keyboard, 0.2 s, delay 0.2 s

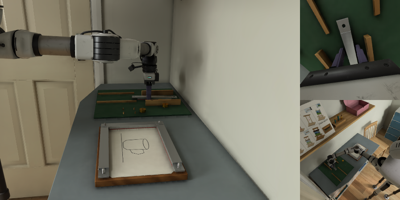R 3 379 1118, 0 100 0, -5 0 100, 35. Base. Camera 402, 1 34 94, 100 -2 0

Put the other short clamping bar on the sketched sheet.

> x23
